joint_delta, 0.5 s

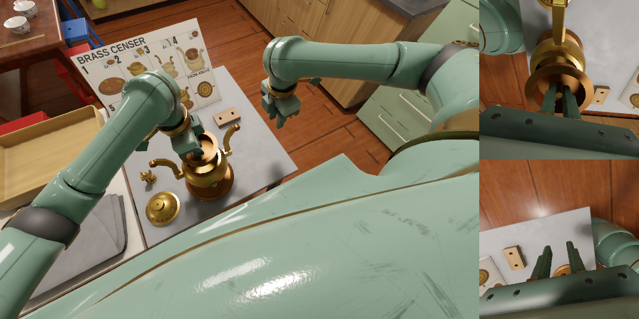R joints 53 60 -67 121 102 -114 4, 365 -290 188, 0 -9 -100, -100 -2 1, 28. L joints 49 6 -62 100 98 -130 -156, 372 -44 202, -2 -18 -98, 99 -13 0, 13. Torso joints 420. Base. Camera 95 -29 655, 39 -20 -90, -45 -89 0

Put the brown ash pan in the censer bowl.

R500500499501498500501500 L488498496498490505472487 B500500500
